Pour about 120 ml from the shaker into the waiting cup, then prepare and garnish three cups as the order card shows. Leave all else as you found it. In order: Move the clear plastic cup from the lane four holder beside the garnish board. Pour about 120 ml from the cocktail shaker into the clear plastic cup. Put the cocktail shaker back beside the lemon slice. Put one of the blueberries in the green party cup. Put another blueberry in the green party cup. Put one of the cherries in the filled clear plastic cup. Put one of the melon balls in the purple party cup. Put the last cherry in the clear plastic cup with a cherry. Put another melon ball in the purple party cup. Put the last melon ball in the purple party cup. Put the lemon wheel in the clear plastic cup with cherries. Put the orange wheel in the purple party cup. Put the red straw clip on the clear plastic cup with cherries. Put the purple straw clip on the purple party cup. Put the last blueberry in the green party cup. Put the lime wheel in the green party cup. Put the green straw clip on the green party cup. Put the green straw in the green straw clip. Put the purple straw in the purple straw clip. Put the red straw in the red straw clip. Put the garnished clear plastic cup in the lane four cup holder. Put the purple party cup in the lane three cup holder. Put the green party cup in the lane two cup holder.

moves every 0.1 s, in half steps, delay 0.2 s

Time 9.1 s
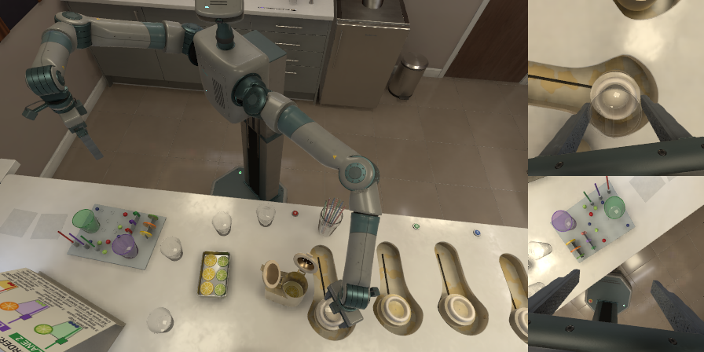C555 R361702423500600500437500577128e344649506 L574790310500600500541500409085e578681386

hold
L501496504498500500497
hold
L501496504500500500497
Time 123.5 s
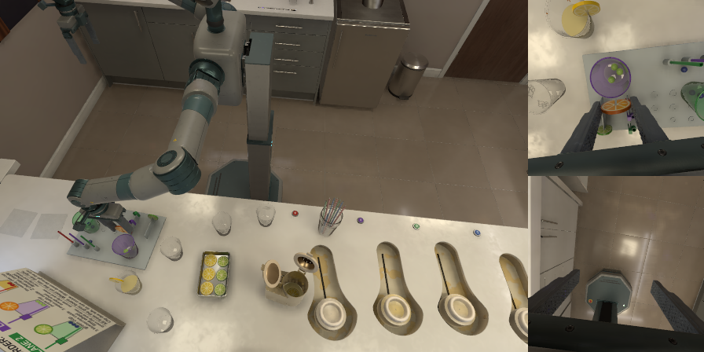C555 R318702549500600500508500600128e363649621 L374766371508600500401508512052e449670374

L469498470496498497500
hold
L497498495
hold
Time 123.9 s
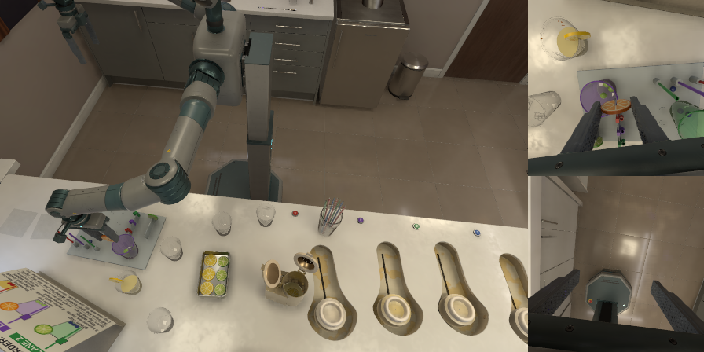C555 R319702549500600500508500600128e363649621 L367766364511599499401511510052e443679373

hold
hold
L504506503
L508516502
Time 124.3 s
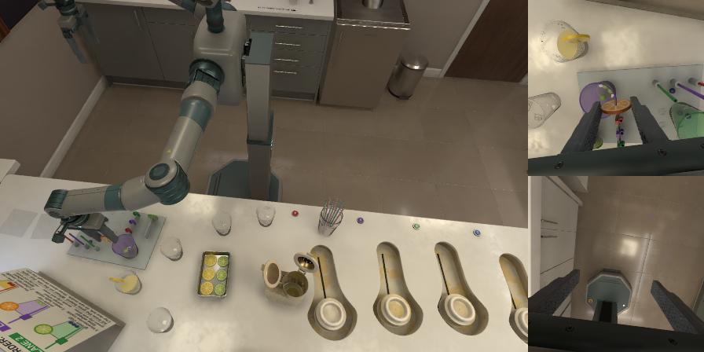C555 R319702550500600500508500600128e363649621 L367766363511599498401511510052e443679373

L510530502
L510538502
L508538502
L506532501
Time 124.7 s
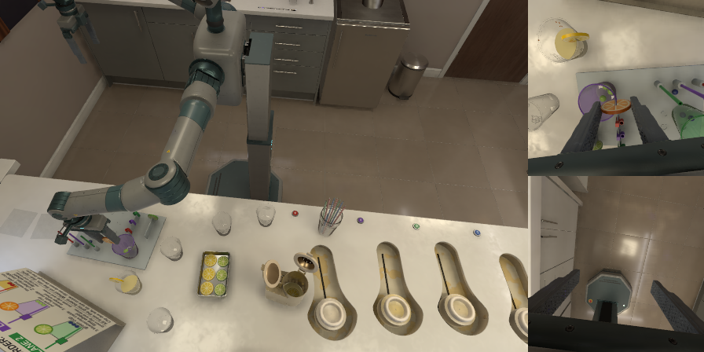C555 R319702550500600500508500600128e363649621 L368771363511599498401511510052e442679373

L504520501
hold
hold
hold
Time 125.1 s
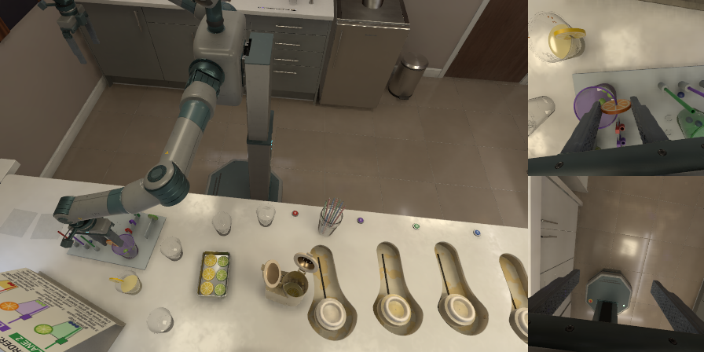C555 R319702549500600500508500600128e363649621 L368776363511599498401511510052e442681373

L504496503
hold
hold
hold
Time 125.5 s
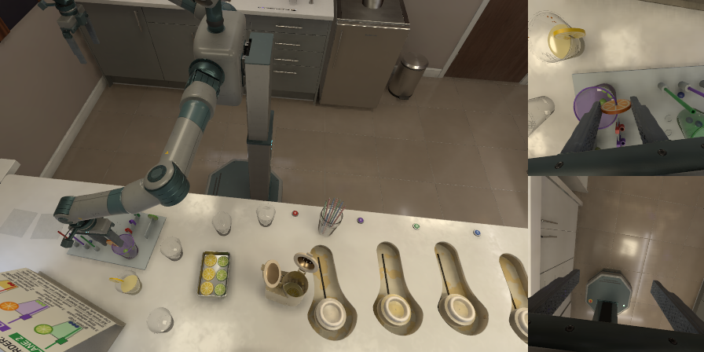C555 R319702550500600500508500600128e363649621 L368776363511599498401511510052e442681373

hold
L502498502500498500510
hold
hold
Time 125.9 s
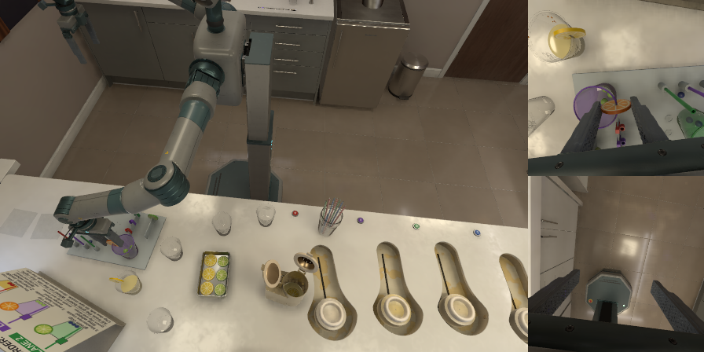C555 R319702550500600500508500600128e363649621 L368776363511599498401511510061e442681373

hold
L502490502
L502480502
L501462506
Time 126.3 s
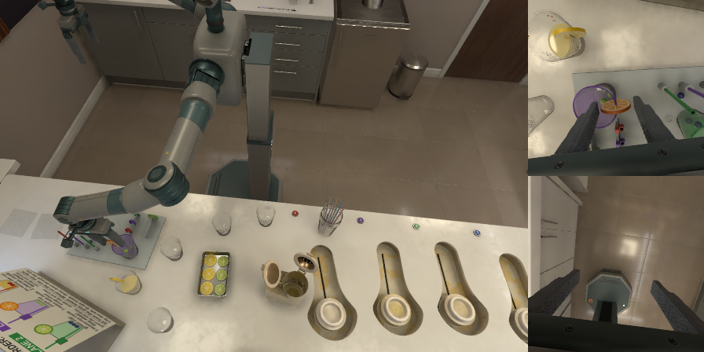C555 R319702550500600500508500600128e363649621 L368776363511599499401511509062e442681373

L500442512500502502500
L505450536502504502496
L517482569501508504500
L526522589501510504474
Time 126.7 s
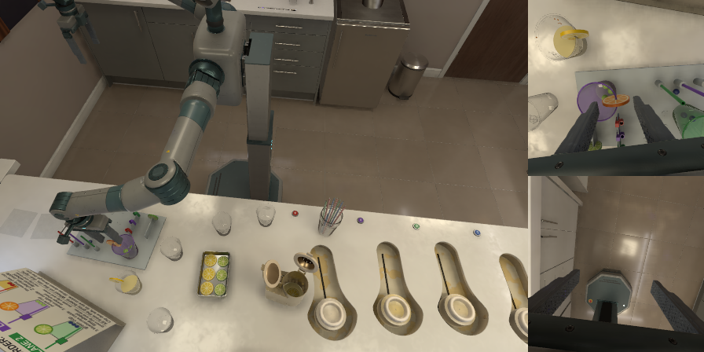C555 R319702549500600500508500600128e363649621 L368768365510599498401510510058e444677373

L527550583501510504500
L520556563502508502486
L512546541502506502500
L508528524
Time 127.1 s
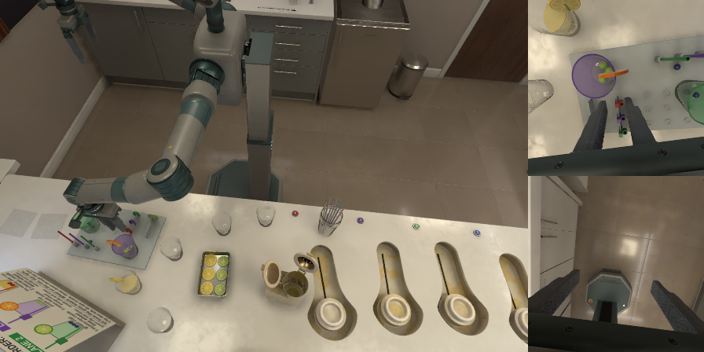C555 R319702550500600500508500600128e363649621 L372775379508600498402508516018e445674373

hold
L505502505
hold
hold
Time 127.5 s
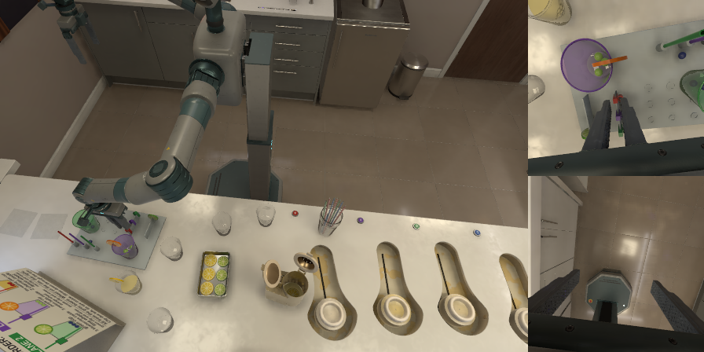C555 R319702549500600500508500600128e363649621 L373779382507600498402507517018e445675373

hold
L502504500
L504512501
L506524501
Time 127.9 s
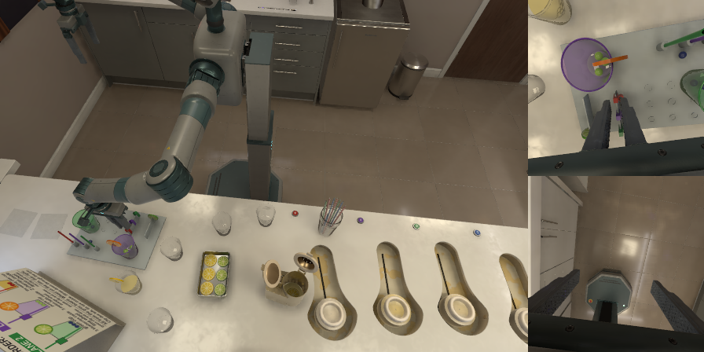C555 R319702550500600500508500600128e363649621 L373779382507600498402507517018e445675373

L506532503500500500497
L504532503
L504524501
L504512501
